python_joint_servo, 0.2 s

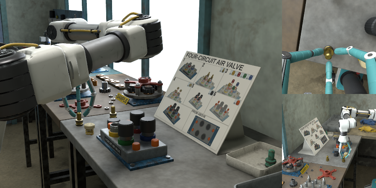R joints 111 -14 -88 99 98 -88 -139, 395 292 47, 0 0 -100, -31 -95 0, 29, tips 0 -20 200, 18 11 199, -18 11 200. Torso joints 201. Camera -18 -870 433, 48 84 -25, 87 -50 0
arm.servo_j([1.930, -0.252, -1.542, 1.721, 1.716, -1.538, -2.420])
arm.gripper.move(0.029)
arm.move_thumb(0.000, -0.020, 0.200)
arm.move_index(0.018, 0.011, 0.199)
arm.move_middle(-0.018, 0.011, 0.200)
torso.move(0.201)

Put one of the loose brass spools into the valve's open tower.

arm.gripper.move(0.017)
arm.move_thumb(0.000, -0.015, 0.200)
arm.move_index(0.013, 0.007, 0.199)
arm.move_middle(-0.013, 0.007, 0.200)
